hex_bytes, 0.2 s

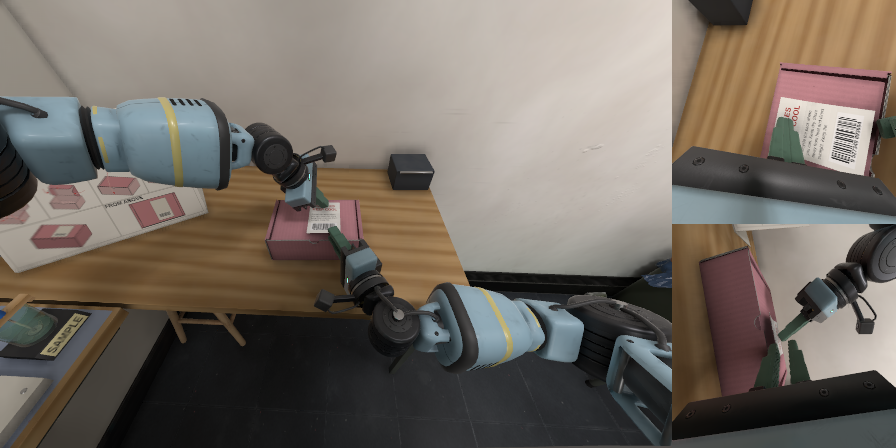R -3 359 315, -43 1 90, 0 -100 1, 14. L -32 364 430, 42 85 31, 1 34 -94, 0. Base. Head -1 46. Camera 457, 0 72 70, 100 0 0

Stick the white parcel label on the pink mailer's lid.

6458A16D493D8007F782F8627DE748800800800FFF800800800800800
